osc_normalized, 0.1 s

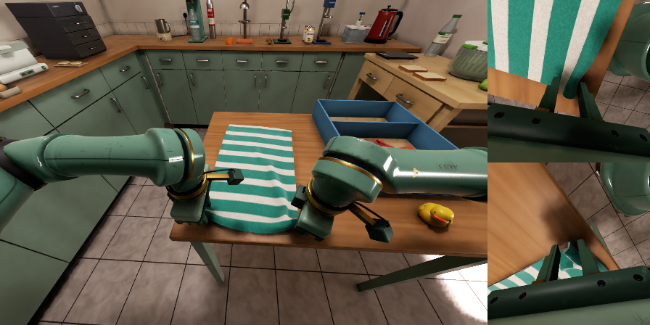R 402 -126 30, 10 1 -99, -90 44 -9, 30. L 416 110 30, 11 -2 -99, -99 2 -11, 31. Base. Head 3 46. Camera 230 4 397, 70 4 -72, 5 -100 0

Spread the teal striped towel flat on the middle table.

[-0.009, -0.002, -0.004, 0.000, 0.000, 0.000, 0.18, -0.005, -0.004, -0.005, 0.000, 0.000, 0.000, 0.19, 0.000, 0.000, 0.000, 0.000, 0.000]
